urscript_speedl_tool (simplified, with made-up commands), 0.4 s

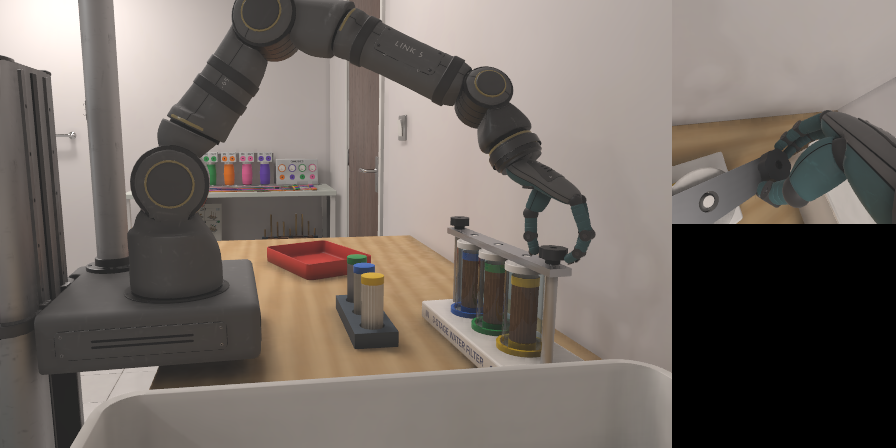R 271 141 667, 0 100 2, 64 2 -76, 37, tips 13 14 104, 20 64 106, 6 64 106. Base. Camera 328, 0 16 99, 100 0 0

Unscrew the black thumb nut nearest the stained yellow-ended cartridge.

speedl(in_tool([-0.002, 0.000, 0.000, -0.01, 0.00, 1.82]), a=5)
rq_move(138)
set_thumb([0.000, 0.000, 0.000])
set_index([0.000, 0.000, 0.000])
set_middle([0.000, 0.000, 0.000])
set_base([0.000, 0.000, 0.000])
